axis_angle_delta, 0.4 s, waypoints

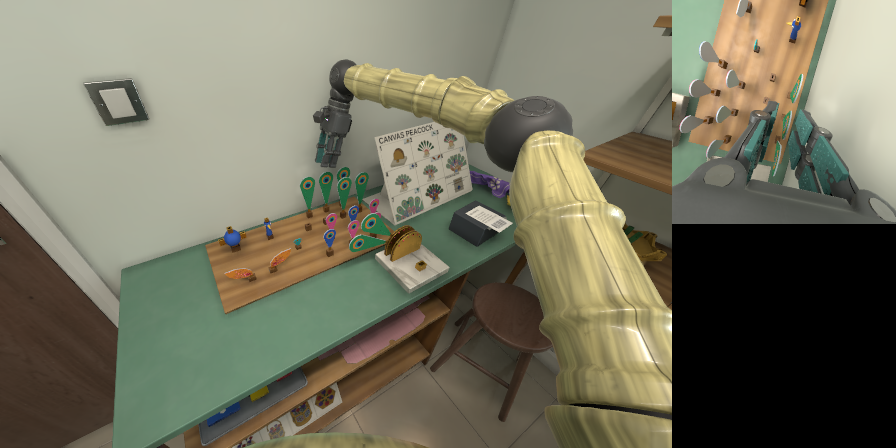R 923 28 221, -15 24 -96, 87 50 -1, 26. Base. Head 0 39. Camera 137 -1 596, 78 0 -63, 0 -100 0

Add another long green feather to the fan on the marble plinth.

position: 1.5 0.3 -1.2; rotation: 0.99 0.12 -0.09 1.6
